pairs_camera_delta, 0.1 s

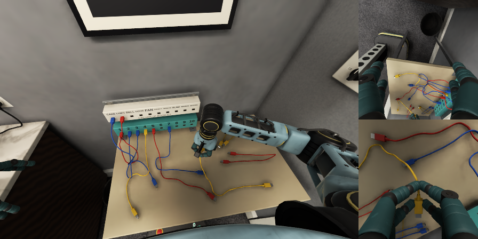R 100 136 582, 0 64 77, -88 -37 31, 0, tips 19 -3 131, 19 6 132, -19 13 131, -19 -12 131. L -475 196 392, 25 54 80, -32 -74 59, 112, tips 18 66 131, 19 -66 131, -19 -66 131, -19 66 131. Base. Camera 1449, 0 -63 -77

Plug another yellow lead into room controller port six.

R: position x=-62 y=-6 z=+20 rotation rx=+1.0 ry=-7.6 rz=-9.3 thumb thumb_x=+0 thumb_y=+26 thumb_z=-19 index index_x=+0 index_y=-41 index_z=-33 middle middle_x=+0 middle_y=-39 middle_z=-28 ring ring_x=+0 ring_y=+39 ring_z=-28 | L: position x=+0 y=+0 z=+0 rotation rx=+0.0 ry=+0.1 rz=-0.1 thumb thumb_x=+0 thumb_y=+0 thumb_z=+0 index index_x=+0 index_y=+0 index_z=+0 middle middle_x=+0 middle_y=+0 middle_z=+0 ring ring_x=+0 ring_y=+0 ring_z=-1 | base forward=+0 left=+0 turn_left=+0.0
